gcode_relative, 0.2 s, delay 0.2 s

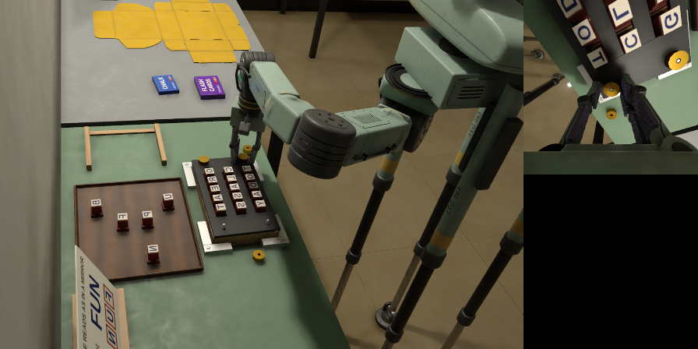R 518 -165 57, 1 0 -100, 90 -45 0, 32. Base. Camera 881 838 879, -30 -71 -63, -95 28 14

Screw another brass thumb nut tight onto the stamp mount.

G4 P0
